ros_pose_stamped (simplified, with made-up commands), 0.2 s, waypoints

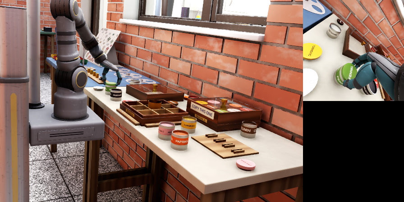R 297 183 855, 1 0 -100, 91 -41 1, 44, tips 12 11 104, 18 67 105, 4 66 105. Base. Camera -254 -1258 1175, 46 85 -25, 89 -45 9
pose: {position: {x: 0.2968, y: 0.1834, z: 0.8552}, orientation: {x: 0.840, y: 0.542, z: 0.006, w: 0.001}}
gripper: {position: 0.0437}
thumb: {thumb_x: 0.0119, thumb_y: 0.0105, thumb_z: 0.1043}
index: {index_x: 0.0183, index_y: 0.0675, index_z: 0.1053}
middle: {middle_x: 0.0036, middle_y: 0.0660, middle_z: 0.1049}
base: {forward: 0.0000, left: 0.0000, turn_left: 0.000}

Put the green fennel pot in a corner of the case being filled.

pose: {position: {x: 0.2963, y: 0.1829, z: 0.8540}, orientation: {x: 0.840, y: 0.542, z: 0.003, w: 0.001}}
gripper: {position: 0.0288}
thumb: {thumb_x: 0.0140, thumb_y: 0.0394, thumb_z: 0.0974}
index: {index_x: 0.0173, index_y: 0.0498, index_z: 0.1024}
middle: {middle_x: 0.0042, middle_y: 0.0551, middle_z: 0.1024}
